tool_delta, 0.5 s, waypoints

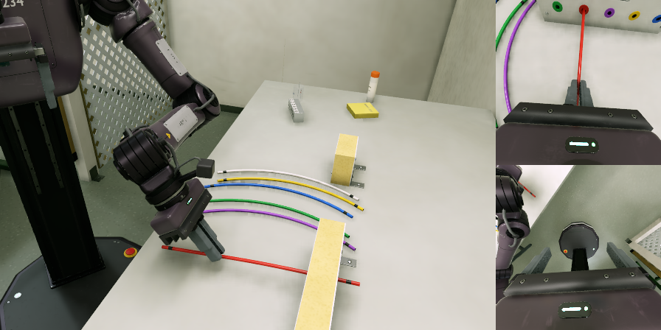R -353 260 534, 0 100 0, -85 0 -52, 110. L -47 505 487, 55 82 -17, -29 0 -96, 5. Camera 1343, 1 55 83, 100 -2 0

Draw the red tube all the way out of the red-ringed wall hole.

R500500500500500500500 L430500451500500500495
